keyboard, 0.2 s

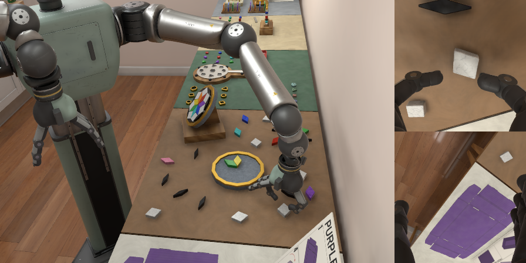R -354 522 712, 0 100 0, 87 0 50, 126, tips 0 -75 145, 23 74 147, 0 74 147, -23 74 147. L 189 820 774, -5 100 4, 70 7 -71, 38, tips 0 29 129, 23 -102 129, 0 -27 131, -23 -103 129. Base. Camera 851, -4 57 82, 100 8 0

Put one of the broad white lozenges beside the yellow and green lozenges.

L> d2 f13 s2 e1 x5 thumb 0 -2 0 index 0 1 1 middle 0 3 -1
